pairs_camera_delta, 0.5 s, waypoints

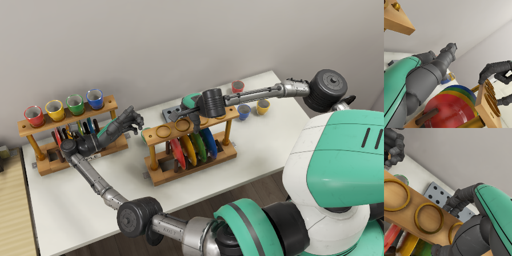R -2 -19 1129, -1 59 80, -39 -74 54, 51, tips 15 12 124, 24 78 126, 7 78 125, -10 42 56, -22 42 51. L -162 10 1157, 98 15 -10, -18 78 -59, 0, tips 64 -95 80, 23 -80 105, 5 -84 111, -13 -78 106, -32 -69 91. Base. Camera 1946, 2 -60 -80

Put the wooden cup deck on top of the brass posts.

R: position x=-1 y=+5 z=+7 rotation rx=+0.0 ry=+0.0 rz=+0.0 grip=-15 thumb thumb_x=+0 thumb_y=+14 thumb_z=-1 index index_x=-1 index_y=-7 index_z=-1 middle middle_x=+0 middle_y=-7 middle_z=-2 ring ring_x=+0 ring_y=+0 ring_z=+0 little little_x=+0 little_y=+0 little_z=+0 | L: position x=+0 y=+0 z=+0 thumb thumb_x=+0 thumb_y=+0 thumb_z=+0 index index_x=+0 index_y=+0 index_z=+0 middle middle_x=+0 middle_y=+0 middle_z=+0 ring ring_x=+0 ring_y=+1 ring_z=+0 little little_x=+0 little_y=+0 little_z=+0 | base forward=+0 left=+0 turn_left=+0.0
